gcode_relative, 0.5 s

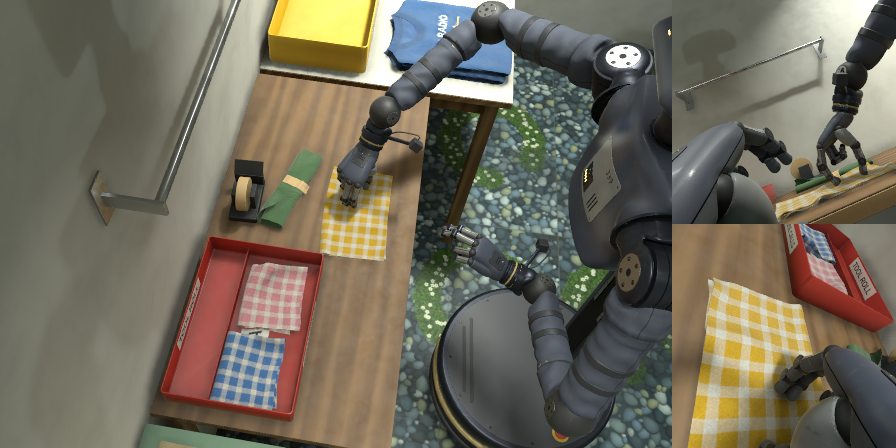R 556 -174 796, 0 0 -100, 50 87 0, 46, tips 15 16 124, 23 77 126, 6 77 125, -10 40 66, -21 39 60. L 334 -44 831, 80 -41 -44, -47 3 -88, 56, tips 15 -11 124, 24 -83 125, 7 -83 125, -10 -40 66, -22 -39 59. Base. Camera 555 765 2099, 3 -54 -84, -99 -11 3

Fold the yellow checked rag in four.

T1 G91 G1 X-13.9 Y-1.4 Z-2.2 A-0.3 B0.5 C-9.4 S46.9
T1 M100 (middle) -0.6 1.0 0.4
T2 G91 G1 X0.0 Y0.0 Z0.0 A0.0 B0.0 C0.0 S56.6
